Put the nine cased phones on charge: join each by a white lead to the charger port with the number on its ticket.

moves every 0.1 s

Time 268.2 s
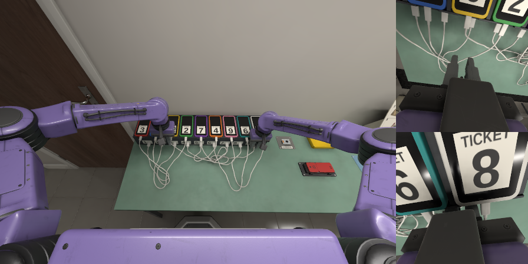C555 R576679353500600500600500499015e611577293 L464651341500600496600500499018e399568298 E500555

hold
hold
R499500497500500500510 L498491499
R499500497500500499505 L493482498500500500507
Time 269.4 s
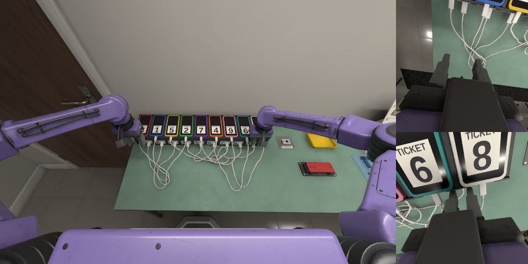C555 R575668353507600501600493499020e613571292 L432640333501600499600499499047e376566273 E500555

R502454495e512480486 L430489483
R507455488499500501510e518482478 L435490484
R520458476 L447492487
R533463464499500503511 L461494490
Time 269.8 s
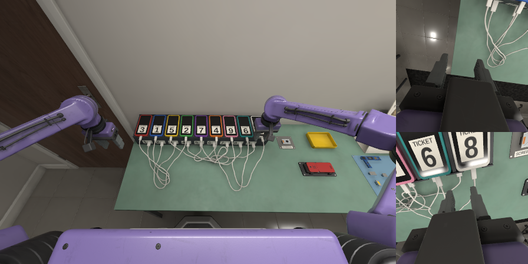C555 R577653350507600501600493499033e618565286 L411637328501600500600499499054e369570256 E500555

R542467456499500503500 L477496494
R545469452499500504509 L489497497500500501503
R543471453499500504500 L496499499
R539473456499500504503
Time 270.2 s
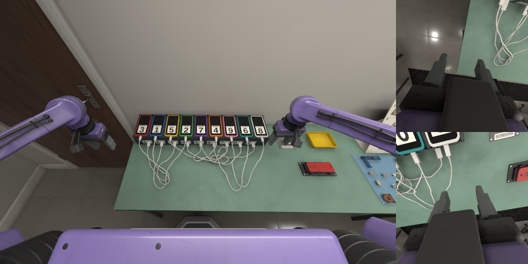C555 R590642336503600501600497499053e630566266 L405635327500600500600500499057e368571252 E500555

R531478464 L499500500500500500500
R523484473
R514491484
R508496492499500500500
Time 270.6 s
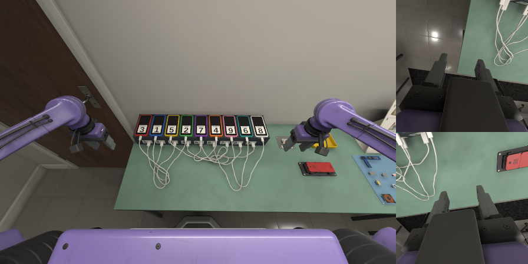C555 R599636326500600501600500499056e635572251 L405635327500600500600500499057e368571252 E500555

hold
hold
hold
hold
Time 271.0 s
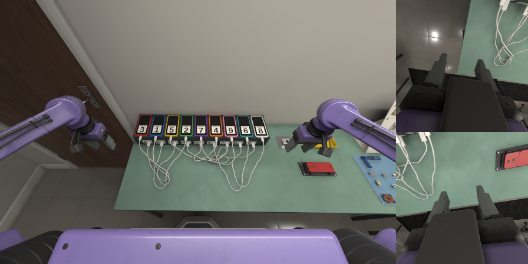C555 R600636325500600500600500499056e635572249 L405636327500600500600500499057e368571252 E500555

hold
hold
hold
hold
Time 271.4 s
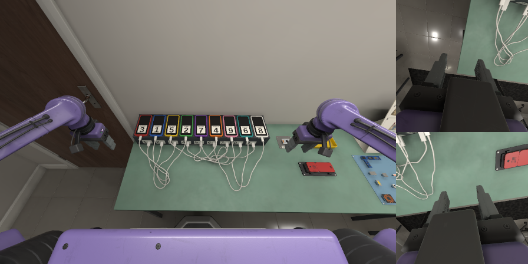C555 R600636325500600500600500499056e635572249 L405636327500600500600500499057e368571252 E500555

hold
hold
hold
hold
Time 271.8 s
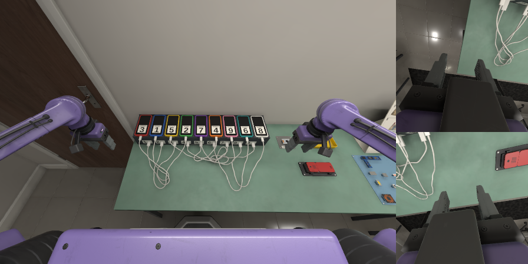C555 R600636325500600500600500499056e635572249 L405636327500600500600500499057e368571252 E500555

done
